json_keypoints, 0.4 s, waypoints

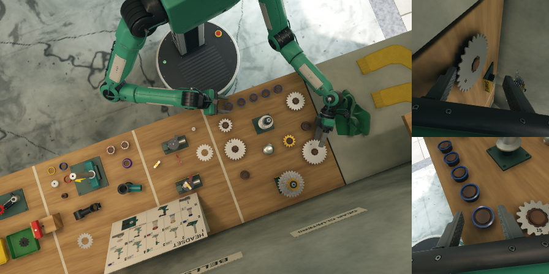R 458 -75 50, 37 69 -63, 88 -47 0, 55. L 815 220 50, 70 -58 -43, 33 -27 90, 75. Base. Camera 652 -290 1457, -8 4 -100, 48 88 0
{"right": {"points": [413.9, -158.0, 125.1, 425.0, -57.8, 50.1, 490.8, -93.0, 49.8]}, "left": {"points": [731.7, 289.4, 101.0, 830.9, 207.3, 92.5, 799.6, 233.3, 6.7]}, "base": [0.0, 0.0, 0.000]}

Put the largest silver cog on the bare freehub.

{"right": {"points": [413.9, -157.9, 125.1, 424.9, -57.7, 50.1, 490.7, -93.0, 49.8]}, "left": {"points": [737.5, 285.2, 100.9, 836.8, 203.2, 92.3, 805.4, 229.3, 6.5]}}
